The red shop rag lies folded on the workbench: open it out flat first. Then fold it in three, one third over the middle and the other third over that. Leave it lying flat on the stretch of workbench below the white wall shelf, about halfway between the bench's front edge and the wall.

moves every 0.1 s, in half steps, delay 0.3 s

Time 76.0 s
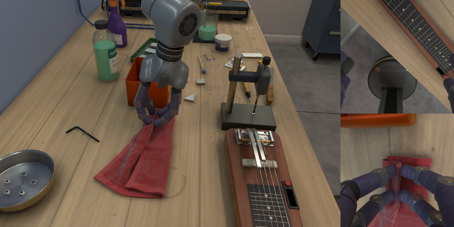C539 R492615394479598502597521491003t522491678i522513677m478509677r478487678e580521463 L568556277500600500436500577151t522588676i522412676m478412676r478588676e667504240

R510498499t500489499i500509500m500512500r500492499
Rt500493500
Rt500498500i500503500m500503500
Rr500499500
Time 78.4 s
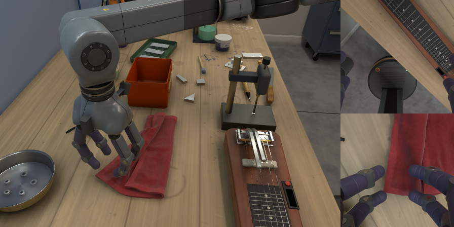C539 R470616355501600500592499462035t522473676i522527676m478527676r478473676e557542413 L568556276500600500436500577151t522588676i522412676m478412676r478588676e667504240

hold
hold
Ri500500501
hold
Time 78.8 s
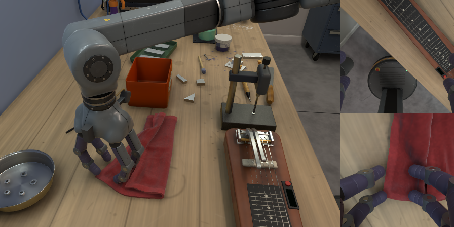C539 R469619355500600500592500462035t522473676i522527675m478527676r478473676e558543413 L568556276500600500436500577151t522588676i522412676m478412676r478588676e667504240

hold
R504500500t500501500i500498500m500499500r500501500
R506502499t500504500i500494500m500495500r500504500
R508502499
R508500499t500504500i500495500m500495500r500504500
R508500497t500504500i500495500m500495500r500504500
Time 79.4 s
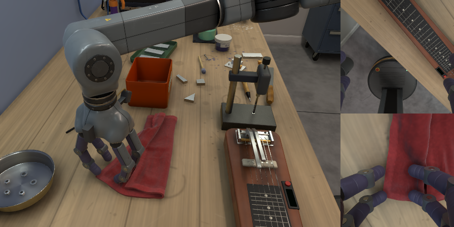C539 R470619355500600500592500462031t522474676i522524676m478526676r478474676e558543414 L568556277500600500436500577151t522588676i522412676m478412676r478588676e667504240

R509502495t500504500i500495500m500495500r500504500
R508502497t500504500i500495500m500496500r500504500
R508500497t500504500i500495500m500496500r500504500
R506500497t500504500i500496500m500496500r500504500
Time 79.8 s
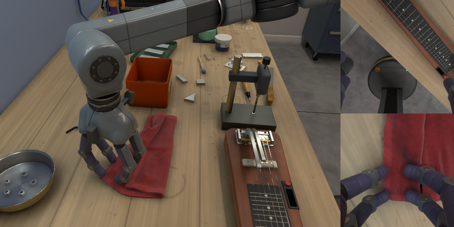C539 R472619354500600500592500462020t522479676i522518676m478520676r478478676e558543415 L568556277500600500436500577151t522588676i522412676m478412676r478588676e667504240

R504500498t500504500i500496500m500496500r500504500
Rt500504500i500496500m500496500r500505500
Rt500504500i500496500m500496500
Rt500504500i500496500m500496500r500505500
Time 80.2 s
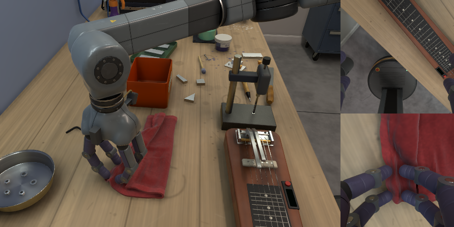C539 R473619354500600500592500462009t522484676i522512675m478515676r478483676e558543416 L568556277500600500436500577151t522588676i522412676m478412676r478588676e667504240

Rt500505500i500495500m500496500r500505500
Rt500505500i500495500m500495500r500505500
R502502498t500507500i500494500m500495500r500506500
R502502498t500502499i500498499m500494499r500507499
R504492498500498502500m500492499r500505498
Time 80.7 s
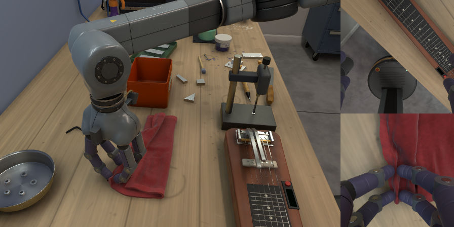C539 R473619354500600500592500462003t522488677i522509676m478511676r478487676e558543416 L568556277500600500436500577151t522588676i522412676m478412676r478588676e667504240

R508478497500494502500t500507497i500493497m500495498r500506497
R515462494501490506500t500511496i500489495m500490495r500511495
R522450486503486510500t500512496i500486495m500488494r500515494
R530456481505480513500
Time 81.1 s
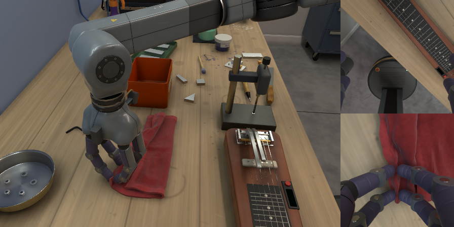C539 R474618353499600500593501462003t522488677i522509677m478510678r478488678e559543417 L568556277500600500436500577151t522588676i522412676m478412676r478588676e667504240

R539472478504476515500
R539500478504478517500i500486494
R532526482502480514500
R522536486501484510500
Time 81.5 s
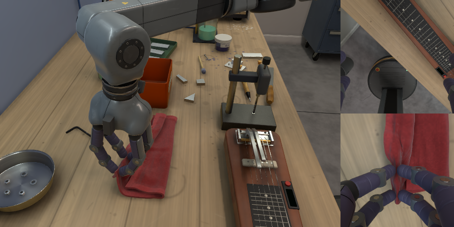C539 R479609350490599502596510475001t522489678i522509677m478509677r478488677e560540426 L568556277500600500436500577151t522588676i522412676m478412676r478588676e667504240

R513534493501490506500
R512522497t499509496i500489495m500491496r500511495
R516508498500498500500t499501497i500499497m500500498r500503497
R514498498t500493498i500509498m500509499r500494498
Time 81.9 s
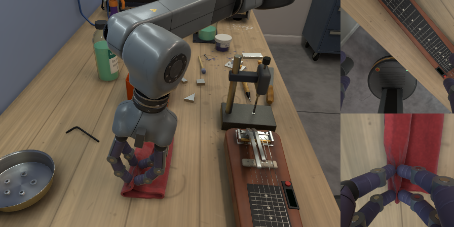C539 R485614347480598502597520489001t523489678i522509677m478509677r478488678e562541430 L568556277500600500436500577151t522588676i522412676m478412676r478588676e667504240

R512496499t500491499i500511500m500511500r500491499
Rt500491500i500512501m500511500r500491500
R502500498t500496500i500506500m500505500r500495500
hold
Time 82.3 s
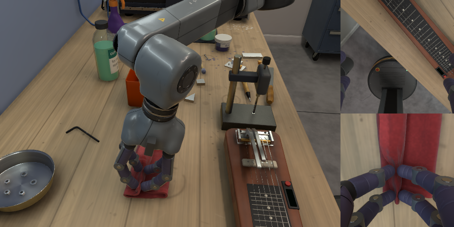C539 R488616346479598502597521491004t522487676i522510675m478512676r478487676e562541432 L568556277500600500436500577151t522588676i522412676m478412676r478588676e667504240

hold
R502498500i500501500m500501500r500499500
R506498501499500494500
R510496501499500488500
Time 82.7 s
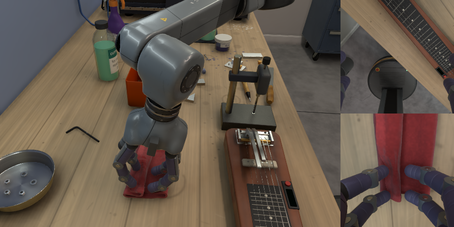C539 R489616346479598502597521490023t522479676i522521676m478521676r478479676e562541432 L568556277500600500436500577151t522588676i522412676m478412676r478588676e667504240

R514496502498500484500
R520496502498500480500
R524496503498500480500
R526496503498500482500
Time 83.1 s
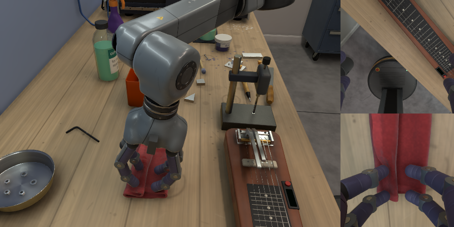C539 R491615346487599501599513490024t522479676i522521676m478522676r478478676e562541431 L568556277500600500436500577151t522588676i522412676m478412676r478588676e667504240

R530496503498502482500
R530492505500500482500t500495500i500504500m500504500r500496500
R528474515t500490500i500510500m500510500r500490500
R528458523498500496500
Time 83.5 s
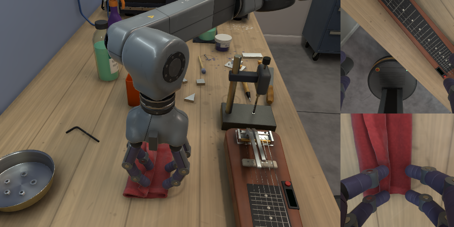C539 R497614347500600500599500490024t522479676i522522676m478522676r478478676e562542430 L568556277500600500436500577151t522588676i522412676m478412676r478588676e667504240

R523458525
R516470518t500498500
R507486509
hold
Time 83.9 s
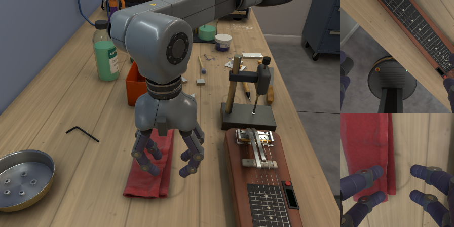C539 R503607351507600499599493490043t522469676i522531676m478531676r478469676e564539436 L568556277500600500436500577151t522588676i522412676m478412676r478588676e667504240

hold
hold
R508482499502500502500t500496500i500504500m500504500r500496500
R515460496t500487500i500513500m500513500r500487500
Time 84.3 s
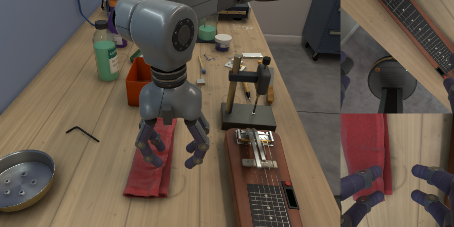C539 R504605352507600499599493490044t522468676i522531676m478532676r478468676e564538437 L568556276500600500436500577151t522588676i522412676m478412676r478588676e667504240

R523438491502500504500t500480500i500520500m500520500r500480500
R531422489501500506500t500476500i500525500m500525500r500475500
R535416490501498506500t500480500i500522500m500522500r500478500
R533422490501498506500
